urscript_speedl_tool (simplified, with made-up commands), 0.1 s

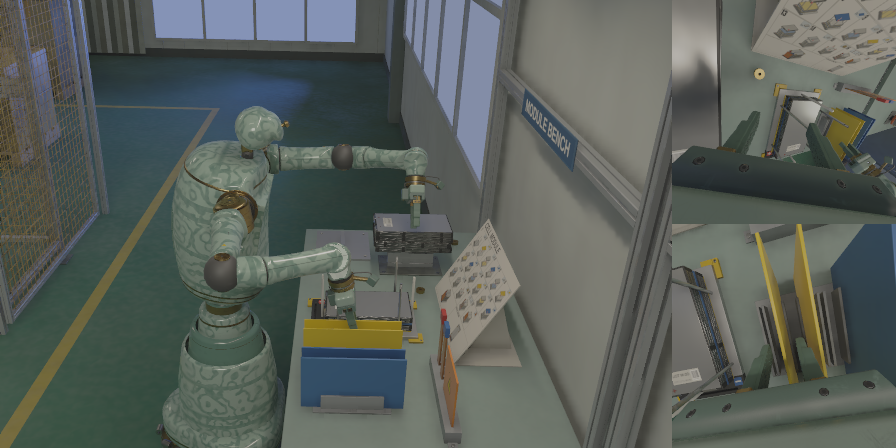R 69 1009 1508, 26 97 0, 0 0 -100, 34. L 276 920 1960, -1 86 -51, -1 -51 -86, 65. Base. Camera 1155, 1 43 90, 100 -2 0

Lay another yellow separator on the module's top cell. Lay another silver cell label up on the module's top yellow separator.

right: speedl(in_tool([0.000, 0.000, 0.000, -0.04, 0.01, -0.01]), a=5)
right: rq_move(177)
left: speedl(in_tool([0.011, -0.055, 0.035, 0.00, 0.00, 0.00]), a=5)
left: rq_move(104)
set_base([0.000, 0.000, 0.00])
